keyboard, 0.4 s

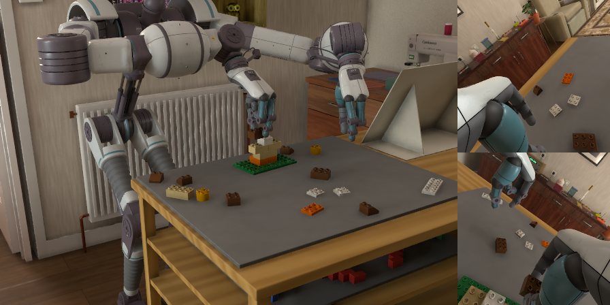R 75 412 1424, 1 100 -2, 55 -2 -84, 12, tips 21 35 153, 23 81 154, 9 56 79. L 303 406 1367, -1 100 0, -11 0 99, 23, tips 21 -28 153, 22 -88 155, 9 -55 92. Base. Camera 546, -1 32 95, 100 2 0

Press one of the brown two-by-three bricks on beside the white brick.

R> a10 f24 w27 q1 x12 L> x1
